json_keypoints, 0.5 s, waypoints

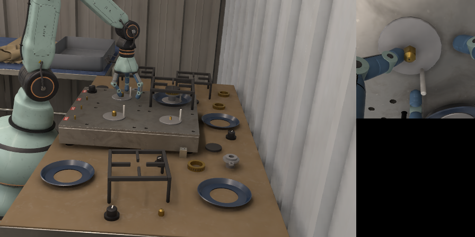R 255 157 103, 0 0 -100, 84 54 0, 74, tips 0 -23 147, 48 28 147, -48 28 147. Base. Camera 450 -1466 659, 1 93 -37, 100 2 7
{"arm": {"points": [255.2, 156.7, 222.7, 215.6, 131.2, 102.9, 294.1, 182.0, 102.6], "thumb": [0.0, -22.7, 147.2], "index": [48.0, 28.0, 146.6], "middle": [-48.4, 28.2, 146.5]}, "base": [0.0, 0.0, 0.000]}

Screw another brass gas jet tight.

{"arm": {"points": [251.9, 149.4, 222.4, 217.4, 167.5, 102.5, 286.1, 131.9, 102.3], "thumb": [0.0, -10.7, 142.3], "index": [47.6, 27.7, 146.7], "middle": [-47.9, 27.8, 146.6]}, "base": [-0.6, 0.2, 0.000]}
